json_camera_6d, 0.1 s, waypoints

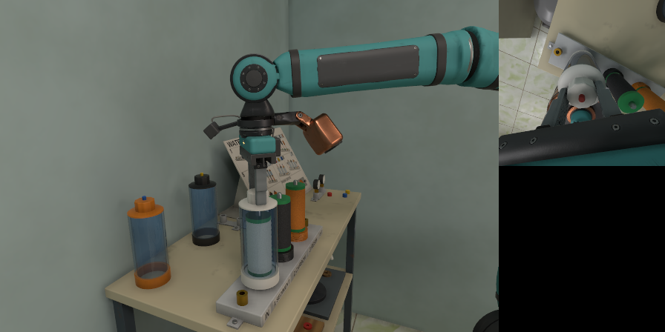R 17 57 638, 3 97 22, -21 -21 95, 43. Camera 421, -3 -97 -23
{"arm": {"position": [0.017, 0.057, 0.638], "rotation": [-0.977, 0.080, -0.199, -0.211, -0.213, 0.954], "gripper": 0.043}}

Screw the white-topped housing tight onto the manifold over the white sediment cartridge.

{"arm": {"position": [0.017, 0.057, 0.639], "rotation": [-0.973, 0.090, -0.212, -0.227, -0.211, 0.951], "gripper": 0.052}}
